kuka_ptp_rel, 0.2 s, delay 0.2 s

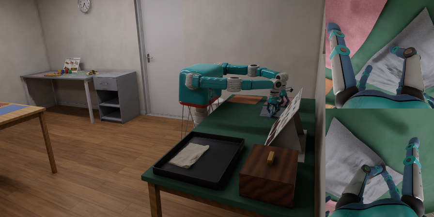R joints 91 26 -77 52 -89 85 48, 602 -115 27, 1 -1 -100, -100 7 -1, 0, tips 0 0 120, 80 0 120, 0 11 120, -75 0 122. L joints 92 22 -77 43 -87 85 36, 615 108 27, 0 -1 -100, 100 -6 0, 58, tips 0 36 123, 93 0 111, 0 -35 123, -90 0 114. Torso joints 320. Base. Camera 848 -1910 635, -52 80 -29, 85 53 -8

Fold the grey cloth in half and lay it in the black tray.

L: PTP_REL {A1 0.00, A2 -0.04, A3 0.00, A4 -0.07, A5 0.00, A6 0.01, A7 -0.03}
L: GRIP(69.9)
L: SET_index({index_x -1.4, index_y 0.0, index_z 1.3})
